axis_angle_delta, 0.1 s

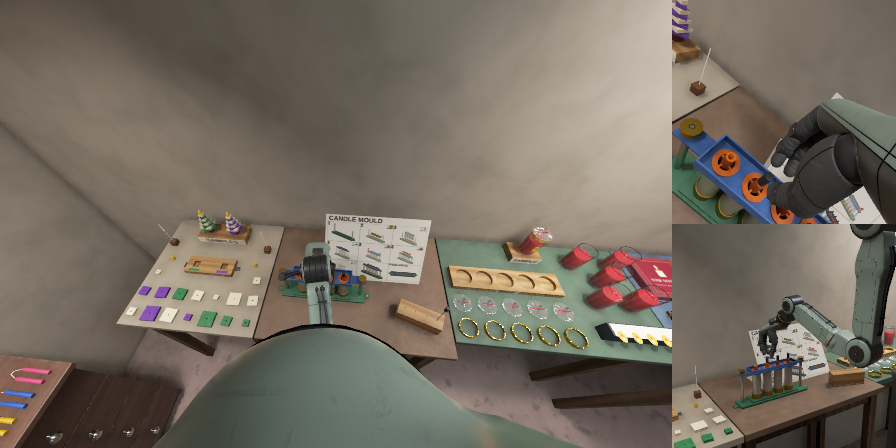R 536 -12 221, 3 0 -100, 99 -14 3, 17, tips 19 38 149, 31 74 150, 8 74 150, -13 49 79. Base. Camera 105 -13 998, 62 -11 -78, -17 -99 0

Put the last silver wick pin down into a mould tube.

position: -1.7 -3.5 1.4; rotation: 0.06 1.00 -0.01 0.2; gripper: 1.7; thumb: 0.0 0.0 0.0; index: 0.0 0.0 0.0; middle: 0.0 0.0 0.0; ring: 0.0 0.0 0.0
base: 0.0 0.0 0.0
